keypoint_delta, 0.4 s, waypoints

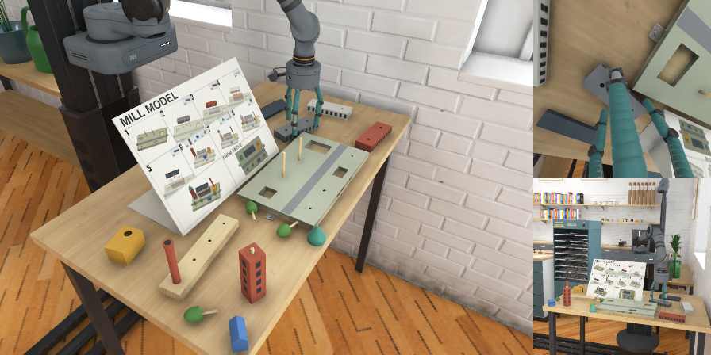R 105 614 1071, 0 100 0, 62 0 -78, 92. Base. Camera 650, 0 61 79, 100 0 0

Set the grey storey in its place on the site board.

R499522500510500490493499512
